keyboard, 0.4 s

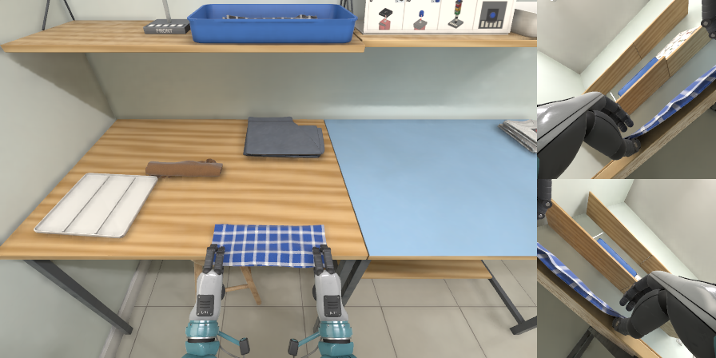R 118 538 298, 0 32 95, 0 -95 32, 24, tips 15 28 124, 21 66 125, 4 67 125. L -118 538 299, 0 31 95, 0 95 -31, 24, tips 15 -28 124, 21 -66 125, 4 -67 125. Base. Head 0 43. Camera 1330, 0 68 73, 100 0 0

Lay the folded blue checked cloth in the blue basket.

R> f2 k4 x11 thumb 0 5 0 index 0 -6 0 middle 0 -7 0 L> f1 s1 k4 x11 thumb 0 -4 0 index 0 5 0 middle 0 5 0
